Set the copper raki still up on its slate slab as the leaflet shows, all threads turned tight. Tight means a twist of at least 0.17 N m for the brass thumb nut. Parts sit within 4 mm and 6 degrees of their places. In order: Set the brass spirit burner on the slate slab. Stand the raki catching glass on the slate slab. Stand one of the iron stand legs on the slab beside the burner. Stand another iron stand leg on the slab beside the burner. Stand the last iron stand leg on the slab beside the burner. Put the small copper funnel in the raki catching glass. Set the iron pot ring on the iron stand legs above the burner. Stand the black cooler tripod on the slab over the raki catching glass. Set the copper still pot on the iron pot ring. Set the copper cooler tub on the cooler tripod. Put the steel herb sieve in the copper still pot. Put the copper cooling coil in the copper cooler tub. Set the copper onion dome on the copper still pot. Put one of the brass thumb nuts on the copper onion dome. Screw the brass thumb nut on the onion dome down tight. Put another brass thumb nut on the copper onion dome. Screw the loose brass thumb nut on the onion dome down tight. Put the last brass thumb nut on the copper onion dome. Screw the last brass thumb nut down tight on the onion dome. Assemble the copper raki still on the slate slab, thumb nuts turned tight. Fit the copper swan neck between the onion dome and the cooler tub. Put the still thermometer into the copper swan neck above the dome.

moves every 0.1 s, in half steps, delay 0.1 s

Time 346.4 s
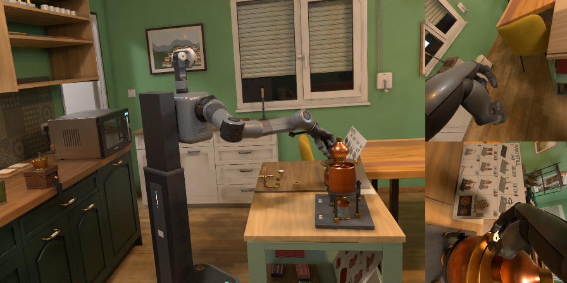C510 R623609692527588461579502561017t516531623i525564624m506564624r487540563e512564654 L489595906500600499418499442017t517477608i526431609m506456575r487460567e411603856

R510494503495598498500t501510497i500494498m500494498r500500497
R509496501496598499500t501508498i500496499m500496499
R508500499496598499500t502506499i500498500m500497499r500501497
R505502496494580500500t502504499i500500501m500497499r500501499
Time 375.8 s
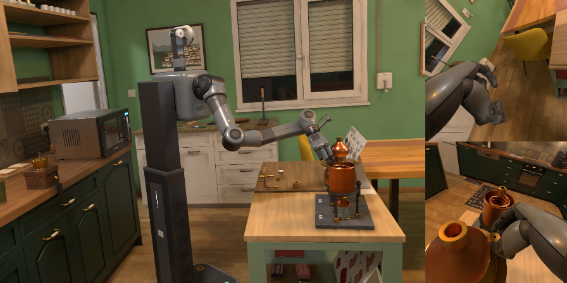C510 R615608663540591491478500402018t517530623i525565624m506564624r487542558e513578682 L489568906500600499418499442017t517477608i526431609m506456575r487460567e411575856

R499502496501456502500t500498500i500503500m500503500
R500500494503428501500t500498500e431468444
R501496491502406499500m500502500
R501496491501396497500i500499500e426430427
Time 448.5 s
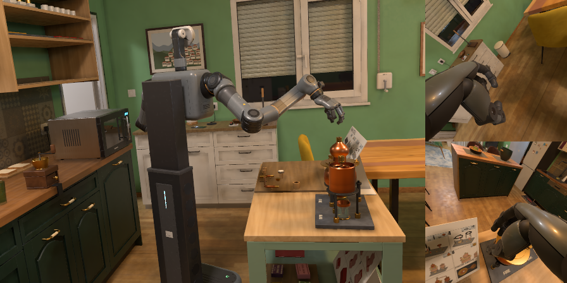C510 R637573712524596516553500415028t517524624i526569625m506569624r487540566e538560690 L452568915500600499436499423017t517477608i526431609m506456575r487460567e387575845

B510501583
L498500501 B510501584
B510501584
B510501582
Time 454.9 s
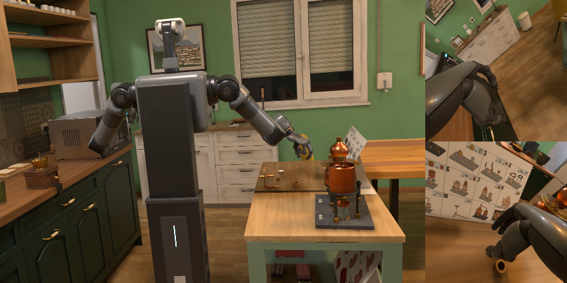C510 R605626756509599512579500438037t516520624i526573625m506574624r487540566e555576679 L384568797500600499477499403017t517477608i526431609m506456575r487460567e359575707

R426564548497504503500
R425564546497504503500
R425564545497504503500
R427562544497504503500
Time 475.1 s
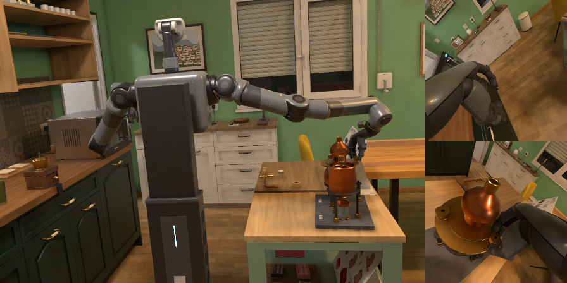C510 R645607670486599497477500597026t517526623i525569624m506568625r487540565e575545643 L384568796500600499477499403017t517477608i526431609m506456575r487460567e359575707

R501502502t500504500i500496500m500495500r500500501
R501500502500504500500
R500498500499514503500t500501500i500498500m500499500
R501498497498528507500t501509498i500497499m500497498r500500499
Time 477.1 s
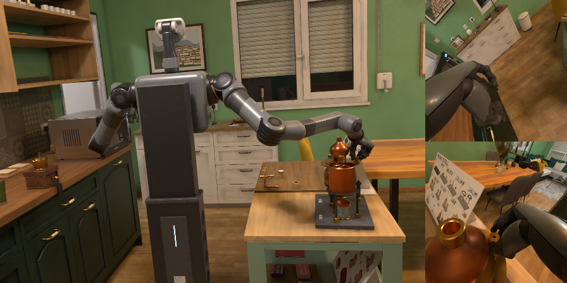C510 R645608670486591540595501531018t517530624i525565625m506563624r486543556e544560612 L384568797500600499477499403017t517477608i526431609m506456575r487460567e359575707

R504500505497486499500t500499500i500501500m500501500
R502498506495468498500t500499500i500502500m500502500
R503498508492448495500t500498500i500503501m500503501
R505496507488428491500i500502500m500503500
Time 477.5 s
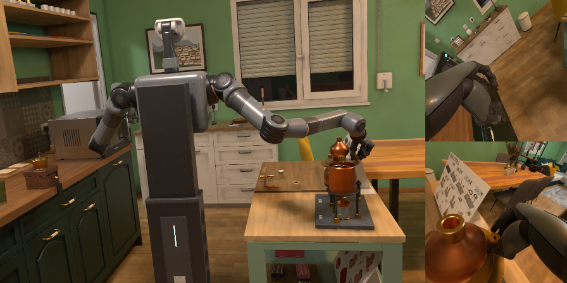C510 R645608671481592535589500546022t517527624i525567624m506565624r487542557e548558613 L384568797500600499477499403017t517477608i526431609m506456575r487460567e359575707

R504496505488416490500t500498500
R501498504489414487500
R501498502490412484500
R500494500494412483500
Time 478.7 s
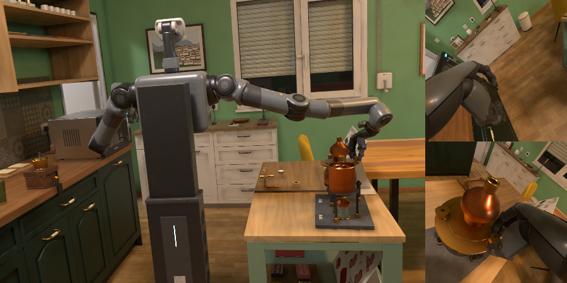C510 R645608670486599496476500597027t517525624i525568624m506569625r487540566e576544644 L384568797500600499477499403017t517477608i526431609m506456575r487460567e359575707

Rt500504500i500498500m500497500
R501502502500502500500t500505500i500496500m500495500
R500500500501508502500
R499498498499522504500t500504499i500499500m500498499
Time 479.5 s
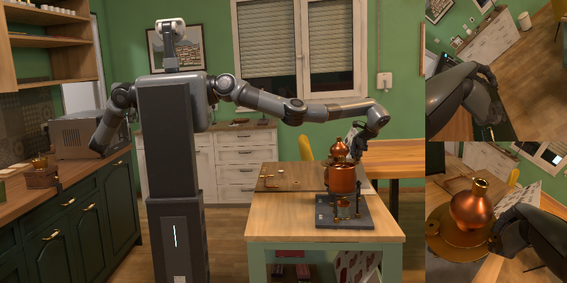C510 R645608670479598502511500599019t516529623i525565624m506564624r487540566e571548635 L384568797500600499477499403017t517477608i526431609m506456575r487460567e359575707

R498500494508590516500t502513496i500494498m500494498r500500497
R497498497510590516500t502515496i499492498m500492498
R497496499511590513500t502515496i499492498r500500497
R497502497514590510500t502517495i499491498m500491497r500500497
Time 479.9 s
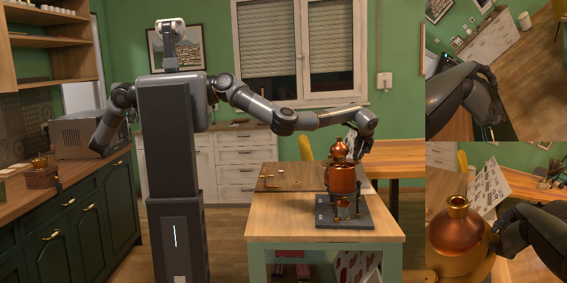C510 R645608670475594523570501571017t516531623i525565625m506564624r487540564e558553619 L384568797500600499477499403017t517477608i526431609m506456575r487460567e359575707

R496506495515582507500t503516496i499493498m500493498
R497504497510552505500t502513496i500495498m500495498r500500497e460512478
Rt502509498i500496499m500496499
Rt501506499i500497499m500497499r500500497
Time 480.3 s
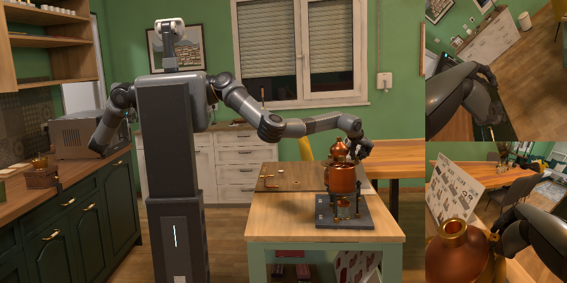C510 R645608670487591540595500531017t516531623i525565625m506564624r487540560e545557610 L383568797500600499477499403017t517477608i526431609m506456575r487460567e359575707

R500504500501500502500t501505499m500498499r500501498
Rt500504499i500498499
R501504502500498500500t500502500i500499500m500499500r500500501
R503504503500492500500t500500499i500501500m500500501
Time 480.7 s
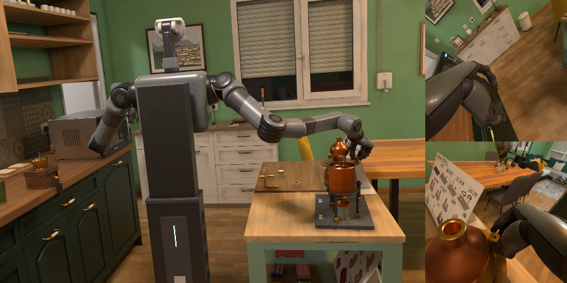C510 R645608670487591540595500531018t517530624i525565625m506564624r487541558e545557610 L384568797500600499477499403017t517477608i526431609m506456575r487460567e359575707

R504502505496478499500t500499500m500501500
R504500505492460496500t500499500i500502500m500502500
R505498507489438493500t500498500i500503500m500503500
R505496507488420491500t500498500i500502500m500503500
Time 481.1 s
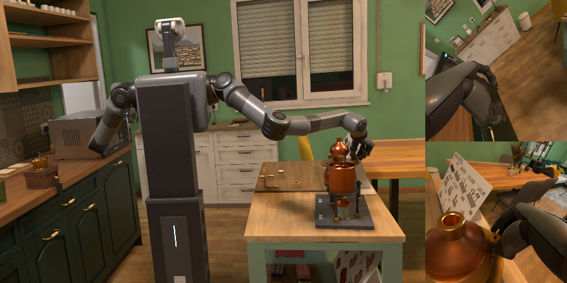C510 R645608670482592535589500546022t517528624i525566625m506565624r487541559e549555612 L384568797500600499477499403017t517477608i526431609m506456575r487460567e359575707

R503494508489412487500
R502496506490412484500
R501496502492412484500
R500494500494412483500
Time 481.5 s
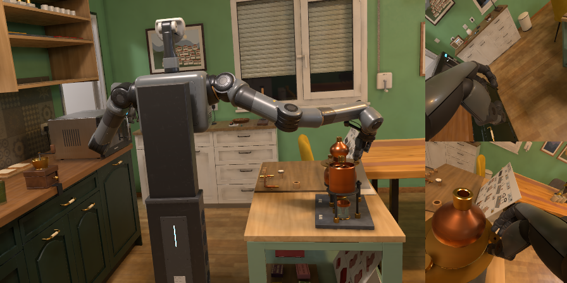C510 R646608671476596511539500592026t517525624i525568625m506568624r487541559e563551624 L384568797500600499477499403017t517477608i526431609m506456575r487460567e359575707

R496500501498412482500
R494506502498418484500r500500503
R496504501498448490500r500499505
R498500501499480496500m500501500r500500506
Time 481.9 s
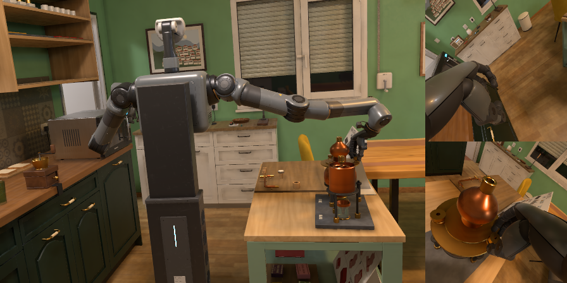C510 R645608671486599497479500598026t517525624i525568625m506568624r487541561e574545641 L384568797500600499477499403017t517477608i526431609m506456575r487460567e359575707

Rr500500504
R499500498
hold
hold
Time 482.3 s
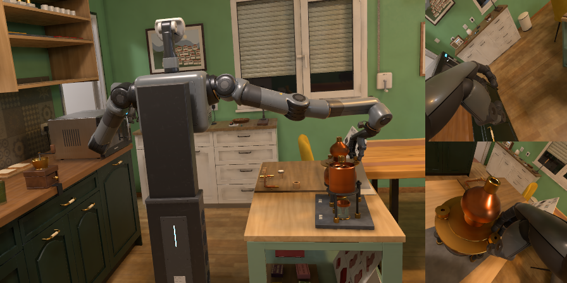C510 R645608671486599496476500597027t517525624i525568625m506569624r487540566e576544644 L384568796500600499477499403017t517477608i526431609m506456575r487460567e359575707

R501500502500504500500t500503500i500497500m500498500r500500501
R500498500501508502500t500504500i500496500m500496500
R501498496499520504500t500501500
R501498496498536507500t500504499i500499500m500499500
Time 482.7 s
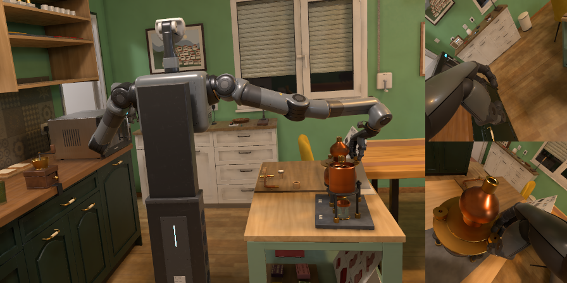C510 R645608671485599497480500598023t517527624i525565625m506566624r487540567e575544643 L384568797500600499477499403017t517477608i526431609m506456575r487460567e359575707

R501496497500560513500t501513496i500495498m500497498r500500498
R501496496502578516500t502521493i499491497m500493497r500500497
R500498494504586518500t503524491i499489496m500491496e441524415
R499498496507590514500t504524491i499487496m500491497r500500497
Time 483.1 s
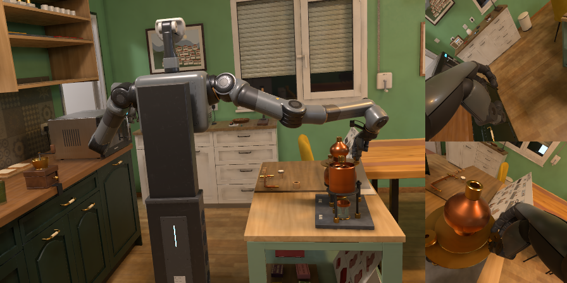C510 R645608670477597504519501598017t516531623i525564624m506564623r487540565e569548631 L384568797500600499477499403017t517477608i526431609m506456575r487460567e359575707

R497496499509590514500r500500497
R496494501511590513500t505524491i499486495m500490496
R497500499515590512500t505522492m500490496r500500497
R498504494516582509500t505520493i499489496m500492497
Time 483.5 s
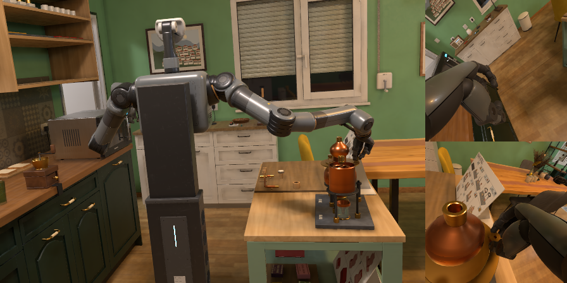C510 R645608670478593528581501559016t515532622i525564624m506563623r487540561e555553615 L384568797500600499477499403017t517477608i526431609m506456575r487460567e359575707

R497502497512552504500t504518494i499490497m500494498r500500497e463508475
Rt503516495i499491497m500496499r500501497
Rt503515495
R500502500501500502500t502509498i499494498m500498500
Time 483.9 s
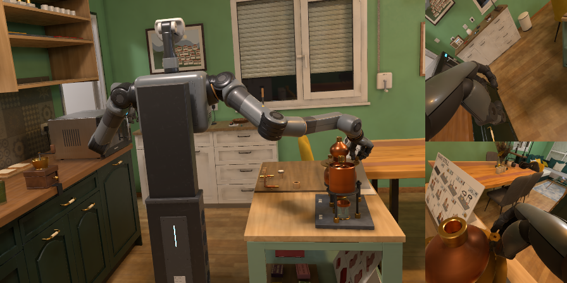C510 R645608670487591540595500531016t516531623i525565624m506563623r487541558e546555609 L384568797500600499477499403017t517477608i526431609m506456575r487460567e359575707

R501500502t502507499i500495499m500499500
R503500501500498500500t500502500i500498500
R505500502500492500500t500500499i500501500m500501500r500500501
R504500505496478499500t500500499
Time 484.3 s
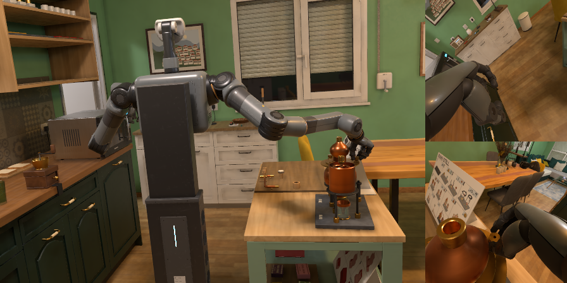C510 R645608670486591540595500533018t516529623i525565625m506563623r487541557e546555609 L384568797500600499477499403017t517477608i526431609m506456575r487460567e359575707

R504500505492460496500t500500499i500502500m500503500
R505498507489438493500t500499500i500502500
R503494508488420490500
R502496506489412487500t500501500
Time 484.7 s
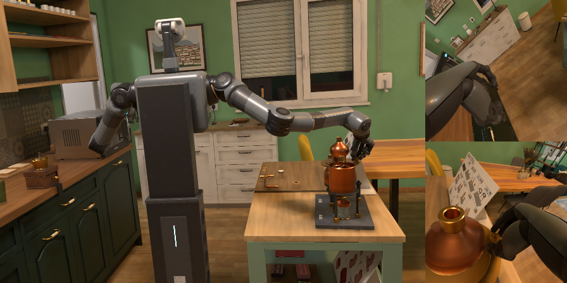C510 R645608671477593527577501563023t516527623i525567624m506566623r487541558e553552613 L384568797500600499477499403017t517477608i526431609m506456575r487460567e359575707

R501498504491412486500m500499500
R501496502492412484500
R500494500494412483500
R497498503498412484500t499502499m500499500
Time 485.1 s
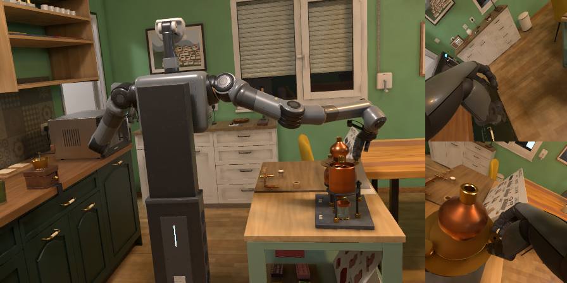C510 R646607671477597506523500597023t517527623i525567624m506565623r487541558e567548627 L384568797500600499477499403017t517477608i526431609m506456575r487460567e359575707

R495506504500418483500
R496504501500446489500
hold
hold
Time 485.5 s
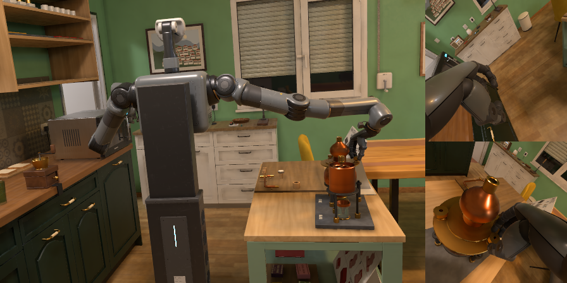C510 R645608671486599497476499597023t516527623i525567624m506565623r487541558e576544643 L384568797500600499477499403017t517477608i526431609m506456575r487460567e359575707

Rt500502500
R500500500t500502500
hold
R501500502498502501500t501498501i500499500m500502502r500499509
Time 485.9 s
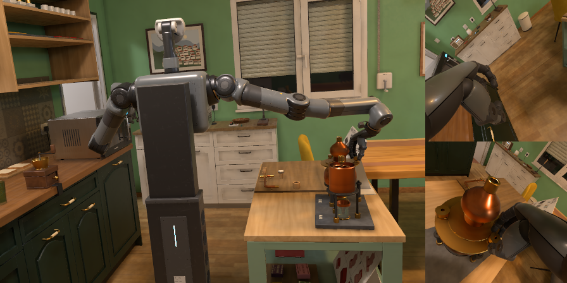C510 R645608671486599497476499597022t516528623i525567624m506565623r487541558e576543644 L384568797500600499477499403017t517477608i526431609m506456575r487460567e359575707

R500500500498504501500t502513497i499493498m500496499r500499507
R500498500499514503500t504529490i499485496m500489496r500500503
R499498498500528506500t506539482i498481493m500483492r500500497
R499496498501548508500t506535484m500486494r500500497
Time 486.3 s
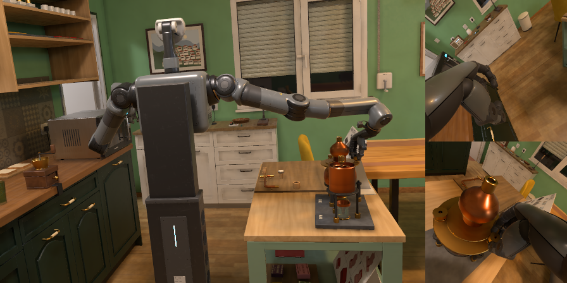C510 R645608670485599496480500598017t516530623i525564624m506563623r487540564e575544642 L384568797500600499477499403017t517477608i526431609m506456575r487460567e359575707

R499494498500570513500t506533485m500485494r500500497
R499494496502584516500t505529488i499484495m500487495r500500497e449518414
R499496496506588517500t504525490i499487496m500490496
R497496497510590516500t504519493i499490497m500492497r500501497
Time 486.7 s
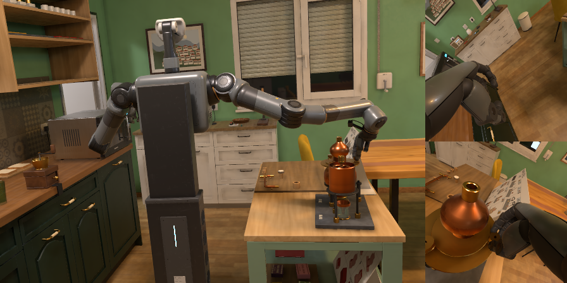C510 R645608670475597508535501594015t516532623i525564624m506563623r487541560e567548628 L384568797500600499477499403017t517477608i526431609m506456575r487460567e359575707

R496494499512590515500t503514496i499493498m500495499
R496496499513590512500t503510497i500495498m500497499
R496502495514590510500t503507499i500496499m500498500r500501499
R496504495513568506500t503506499i500497499m500499500e450504461
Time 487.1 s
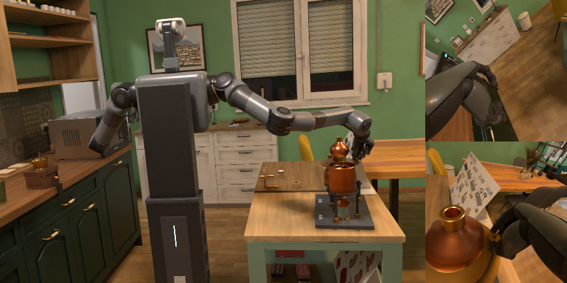C510 R645608670479593532585501552017t516530623i525565624m506563623r487542557e553552613 L384568797500600499477499403017t517477608i526431609m506456575r487460567e359575707

R497502497508534504500t502507498i500495499m500498500r500501499
R500502500503510501500t501510497i499493498m500496499
Rt501509497
Rt502512497
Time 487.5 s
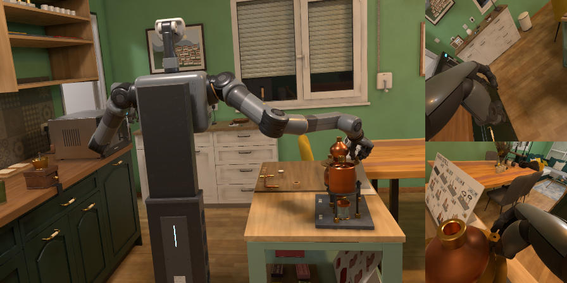C510 R645608670486591540595501531017t517530623i525565624m506563623r486543556e547552608 L384568797500600499477499403017t517477608i526431609m506456575r487460567e359575707

R500502500500498500500t501506498i500497499m500498499
R503502501500496500500t501500500i500501500m500501500
R503500503497486499500t500499500
R503500503495470498500t500499500i500502500m500502500
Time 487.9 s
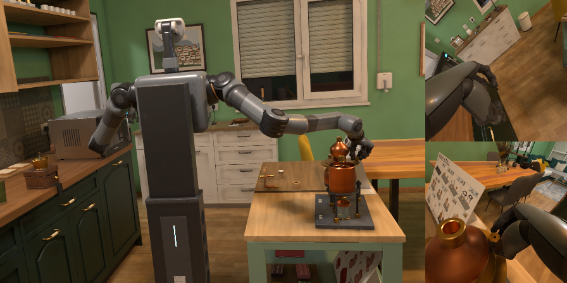C510 R645608670486591540595500532018t517529623i525565624m506563623r486543556e547552608 L384568797500600499477499403017t517477608i526431609m506456575r487460567e359575707

R502498506490448497500t500498500i500503500m500503500
R503496508488428491500
R503496508489416487500
R502498506489412487500
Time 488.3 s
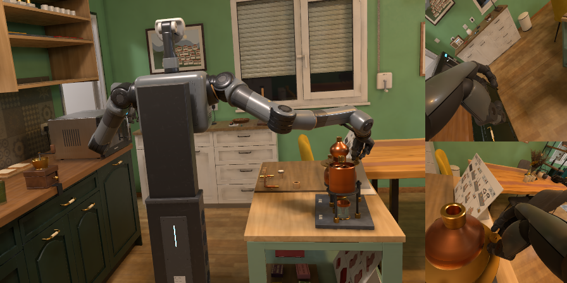C510 R645608671477593527577500564024t517527623i525568624m506566623r486543556e555550614 L384568797500600499477499403017t517477608i526431609m506456575r487460567e359575707

R501496502490412484500
R500494500494412483500
R498496501496412482500
R496504501498412482500m500500501r500499503
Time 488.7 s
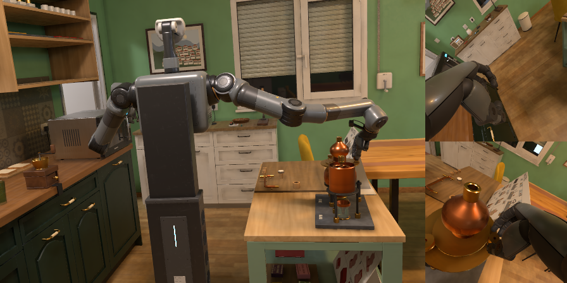C510 R645607671477597506523499597025t517526623i525568625m506567623r486543556e568547629 L384568797500600499477499403017t517477608i526431609m506456575r487460567e359575707

R496508501499432485500t500499500m500501501r500499505
R498504501500466494500r500499505
Rr500499505
Rr500499504
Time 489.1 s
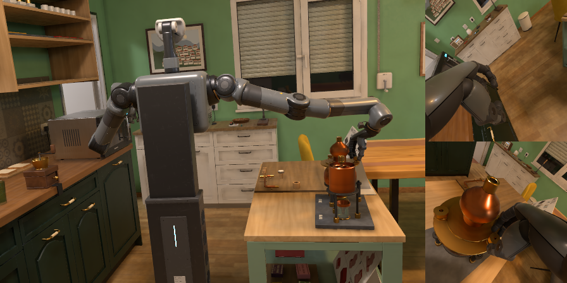C510 R645608671486599497476499597026t517525623i525569625m506568624r487542561e576543644 L384568797500600499477499403017t517477608i526431609m506456575r487460567e359575707

Rm500501500r500499504
hold
Rt500502500i500498500m500498500r500500502
R501500502498502501500t500504500i500496500m500496500
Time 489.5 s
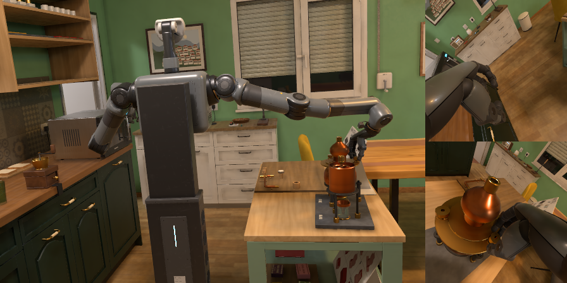C510 R645608671486599497476499597026t517525623i525569625m506568624r487540565e576543644 L384568796500600499477499403017t517477608i526431609m506456575r487460567e359575707

R500498500498508501500i500496500r500500501
R501498497499520503500t501509498i500496499m500497499r500500499
R501498496500536506500t502522493i499491497m500492496r500500497
R501496496500560513500t503527490i499488496m500489495
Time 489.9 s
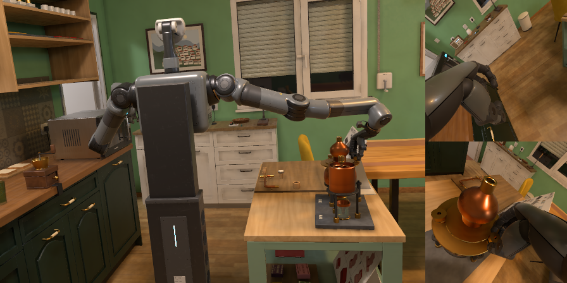C510 R645608671484599497486500599019t517529623i525565624m506564624r487540566e575544641 L384568797500600499477499403017t517477608i526431609m506456575r487460567e359575707

R501494496502578516500i499488496r500500497e455516417
R501494496504586516500t504525491i499486496m500488496r500500497
R501496496508588516500t504523492
R499494498512590515500t504522492i499487496m500489496r500500497
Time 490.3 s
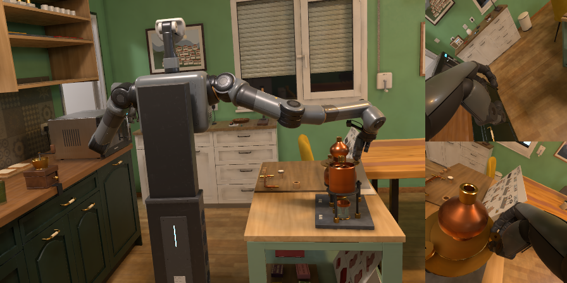C510 R645608670475596511542501591016t516532623i525564624m506564623r487541562e566547625 L384568797500600499477499403017t517477608i526431609m506456575r487460567e359575707

R496494499511590513500t504518494i499490497m500492497r500500497e435502426
R497500497513590512500t503513496i499493498m500495498
R497504492516582509500t503509498i500495499m500497499r500501497e439512454
R498502494512552504500t502507499i500497499m500498500e460518478
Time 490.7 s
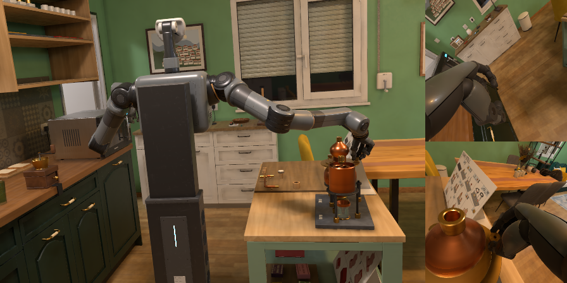C510 R645608670481592534589501546017t516531623i525564625m506563623r487541559e552549610 L384568797500600499477499403017t517477608i526431609m506456575r487460567e359575707

R499502498505520502500t502505499m500499500
Rr500502499
Rt502504499i500497499m500499500r500501500
Rt501503499
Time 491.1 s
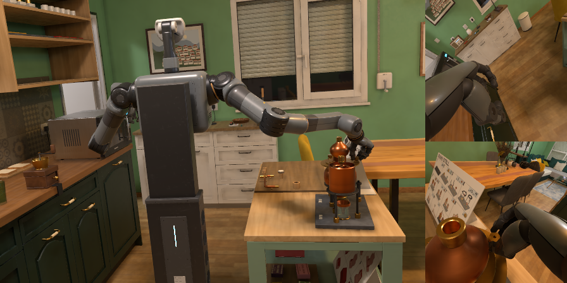C510 R645608670486591540595501532018t517530623i525565625m506564624r487542557e547551608 L384568797500600499477499403017t517477608i526431609m506456575r487460567e359575707

R503500501500498500500t500501500i500499500r500499500
R503500503498494501500t499500500i500501500m500501500r500499500
R504500505495478498500t500499500m500502500
R502500506492458496500t500499500i500503500m500503500
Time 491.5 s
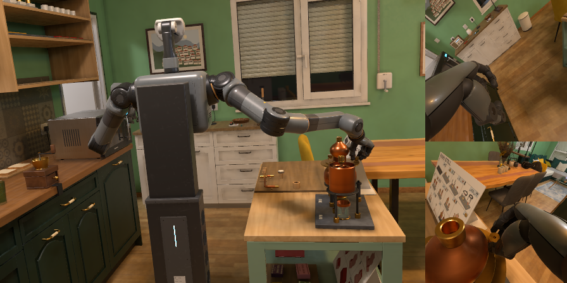C510 R645608670484591539594501535020t517528624i525566625m506564624r487542557e548551608 L384568797500600499477499403017t517477608i526431609m506456575r487460567e359575707

R503496508489438493500t500498500i500503500m500503500
R503494509488422490500
R503496508489412487500m500501500
R501498504491410486500
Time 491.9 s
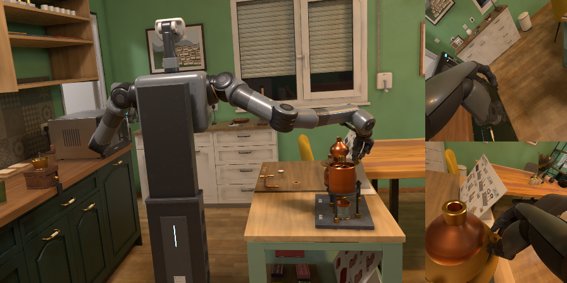C510 R645608671476594524572501569025t517526624i525568625m506567624r487542557e557549615 L384568797500600499477499403017t517477608i526431609m506456575r487460567e359575707

R501496502492412484500
R500494500496412482500
R498500501498412482500
R496506501498418484500
